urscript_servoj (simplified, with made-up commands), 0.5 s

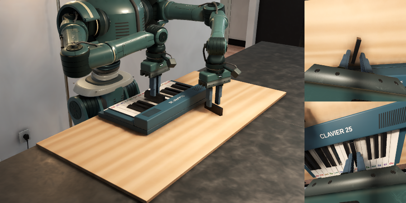R joints 80 44 -80 124 -92 97 81, 349 -138 90, -4 1 -100, -1 -100 -1, 11. L joints 93 6 -103 69 -83 80 -137, 516 -7 49, 0 1 -100, -32 -95 -1, 30. Torso joints 436. Base. Camera 1120 -1115 587, -57 72 -40, 78 62 -1
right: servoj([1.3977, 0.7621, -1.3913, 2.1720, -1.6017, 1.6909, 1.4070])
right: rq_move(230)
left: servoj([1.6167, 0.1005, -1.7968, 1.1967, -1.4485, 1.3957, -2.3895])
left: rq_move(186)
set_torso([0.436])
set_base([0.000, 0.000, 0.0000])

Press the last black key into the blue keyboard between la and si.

right: servoj([1.3745, 0.7696, -1.4129, 2.1979, -1.6648, 1.6675, 1.4207])
right: rq_move(255)
left: servoj([1.6118, 0.0995, -1.7994, 1.1943, -1.4514, 1.3908, -2.3905])
left: rq_move(255)
